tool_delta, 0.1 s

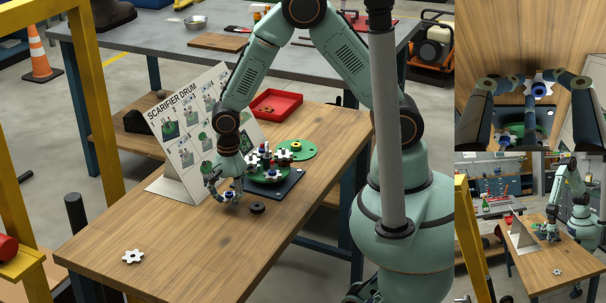R -51 937 1346, 0 100 0, -48 0 88, 35, tips 0 -17 145, 25 15 145, -26 15 146. Base. Camera 975, -3 50 86, 100 7 0

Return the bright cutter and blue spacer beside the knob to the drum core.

R482500471500500501485t500516492i479488490m520489491
